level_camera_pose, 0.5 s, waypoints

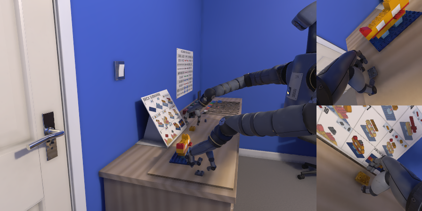R 222 383 1408, 0 100 0, -93 0 36, 51, tips 15 14 124, 23 80 125, 6 79 126, -10 40 66, -22 39 60. L 162 410 816, 0 100 0, 90 0 -44, 34, tips 15 -13 109, 15 -81 111, 6 -44 74, -10 -40 66, -22 -39 60. Base. Camera 440, 0 18 98, 100 1 0
R556596602500600500407500536051t500500500i500500500m500500500r500500500l500500500 L540603454500600500590500456034t500500500i500500500m500500500r500500500l500500500 B500500500

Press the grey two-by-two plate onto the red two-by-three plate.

R556600602500600500407500537041t500505500i500495500m500495500 L540603454500600500590500455034t500500501m500500501l500500501
